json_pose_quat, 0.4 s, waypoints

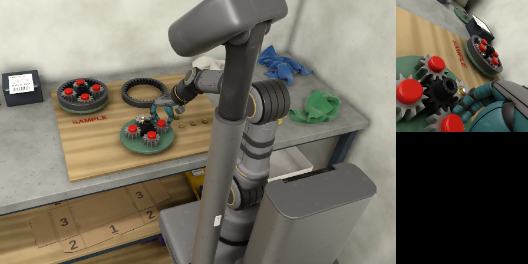R 427 98 74, 0 0 -100, 78 62 0, 28, tips 13 20 104, 21 60 105, 6 60 105. Base. Camera -464 419 814, 69 -35 -63, -38 -92 10
{"arm": {"position": [0.427, 0.098, 0.074], "rotation": [0.000, -0.435, -0.901, 0.001], "gripper": 0.028, "thumb": [0.013, 0.020, 0.104], "index": [0.021, 0.060, 0.105], "middle": [0.006, 0.060, 0.105]}, "base": [0.000, 0.000, 0.000]}

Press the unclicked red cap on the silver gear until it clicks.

{"arm": {"position": [0.429, 0.100, 0.087], "gripper": 0.018, "thumb": [0.013, 0.025, 0.105], "index": [0.020, 0.055, 0.105], "middle": [0.006, 0.056, 0.105]}}
